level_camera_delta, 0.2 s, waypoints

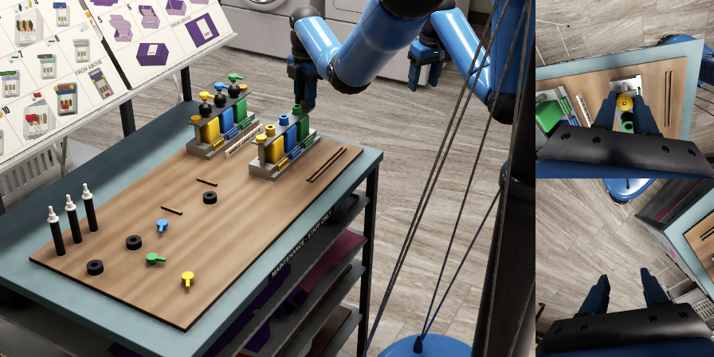R 387 776 1670, -6 99 15, -92 1 -40, 53. L 76 813 1655, 0 100 0, 61 0 -79, 30. Base. Camera 941, -2 54 84, 100 3 0

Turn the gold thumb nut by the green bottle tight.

R499499499501499501500 L500500500500429500486 B500500500
